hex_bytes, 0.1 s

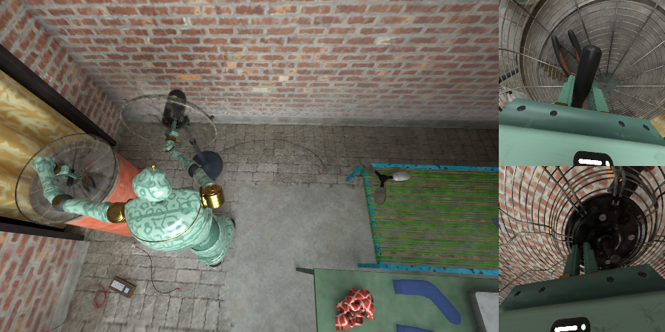R -599 1301 926, 4 -4 100, -71 70 6, 9. L -1202 1276 505, 0 100 0, -99 0 -16, 26. Base. Camera 2359, -4 91 40, 100 4 0

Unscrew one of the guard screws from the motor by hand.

7FE8078037F980A551FFF800800800800800800FF0800800800
